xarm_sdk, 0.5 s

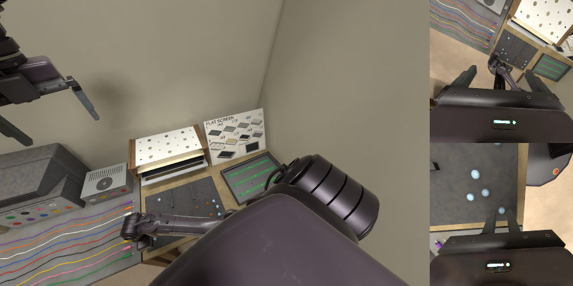R 396 67 36, 0 0 -100, -93 38 0, 24. L 512 26 604, 0 0 -100, 0 -100 0, 110. Base. Head -43 47. Camera 114 -54 805, 50 -46 -73, -68 -73 0
right.set_servo_cartesian([396.5, 66.8, 35.9, -179.9, -0.1, -112.2])
right.set_gripper_position(184)
left.set_servo_cartesian([511.7, 25.6, 603.6, -179.9, 0.1, 0.0])
left.set_gripper_position(850)
base.move(0.0, 0.0, 0.0)
head.move(-42.8, 47.0)

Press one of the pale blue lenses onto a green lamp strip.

right.set_servo_cartesian([395.9, 67.2, 13.6, -179.9, -0.1, -112.2])
left.set_servo_cartesian([511.9, 25.8, 603.6, -179.9, 0.1, 0.0])
base.move(0.2, -0.1, 0.0)
